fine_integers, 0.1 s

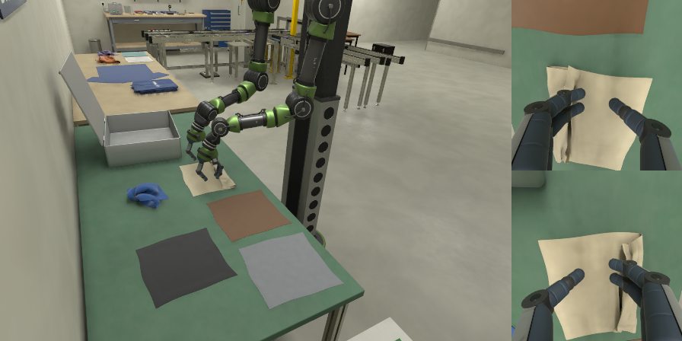R 472 -100 65, -10 0 -99, -99 4 10, 35, tips 0 -26 145, 12 25 147, -12 26 147. L 488 100 65, -11 0 -99, 99 -4 -11, 34, tips 0 26 146, 12 -25 146, -12 -25 147. Base. Camera 907 1238 817, -42 -75 -51, -88 47 4
47217,-9954,6490,21200,-22100,-1068,3469,0,-2633,14532,1152,2538,14666,-1152,2554,14674,48849,9954,6520,-22023,-21250,1197,3386,0,2621,14575,1152,-2452,14643,-1152,-2498,14653,0,0,0

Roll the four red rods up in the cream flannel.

47359,-10000,6375,21198,-22098,-1066,3459,0,-2655,14548,1151,2635,14676,-1152,2543,14680,48951,9949,6451,-22043,-21268,1157,3474,0,2666,14567,1151,-2535,14652,-1151,-2535,14648,-4,-3,0
